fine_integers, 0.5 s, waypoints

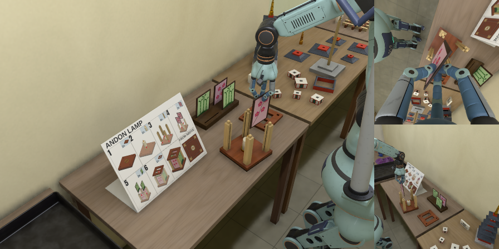R 329 122 321, -4 0 -100, 99 -14 -3, 0, tips 0 -9 147, 6 5 145, -5 5 145. Base. Camera -212 1126 1104, 52 -57 -63, -75 -66 -2
32913,12162,32060,-23532,-20503,461,23,0,-877,14683,573,549,14490,-532,548,14526,0,0,0

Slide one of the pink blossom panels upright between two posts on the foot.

31857,12433,30951,-23645,-20470,179,399,0,757,13763,-905,-494,13393,1039,-600,13329,1,0,0
